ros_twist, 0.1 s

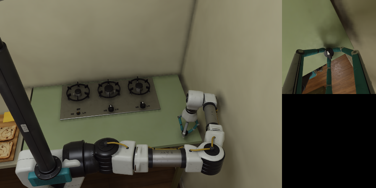R 309 -647 29, 0 0 -100, -88 -47 0, 29, tips 0 -22 198, 18 10 199, -18 11 199. Base. Camera -444 -243 1227, 66 -12 -74, -15 -99 3

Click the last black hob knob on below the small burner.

twist: {linear: {x: 0.092, y: 0.242, z: 0.065}, angular: {x: -0.06, y: 0.03, z: 0.11}}
gripper: {position: 0.014}
thumb: {thumb_x: 0.000, thumb_y: 0.013, thumb_z: -0.004}
index: {index_x: -0.021, index_y: -0.009, index_z: -0.010}
middle: {middle_x: 0.021, middle_y: -0.009, middle_z: -0.010}
cmd_vel: {linear: {x: 0.000, y: 0.000}, angular: {z: 0.00}}
